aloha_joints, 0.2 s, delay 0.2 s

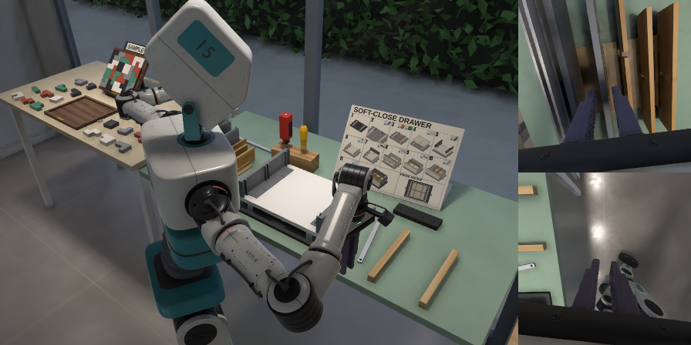R joints 107 82 -85 123 -75 107 113, 330 -360 214, -1 0 -100, -94 -35 0, 18. L joints 99 115 -98 111 86 -92 -154, 235 573 91, 0 0 -100, 50 -86 0, 26. Torso joints 401. Base. Camera -115 -1039 1027, 27 79 -56, 94 -35 -4
[1.728, 2.013, -1.704, 1.934, 1.510, -1.602, -2.687, 0.20, 1.867, 1.425, -1.487, 2.151, -1.315, 1.861, 1.978, 0.14, 0.401, 0.000, 0.000, 0.000]

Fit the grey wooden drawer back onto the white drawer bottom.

[1.717, 2.013, -1.731, 1.934, 1.501, -1.564, -2.687, 0.20, 1.867, 1.425, -1.487, 2.151, -1.315, 1.861, 1.978, 0.14, 0.401, 0.000, 0.000, 0.000]
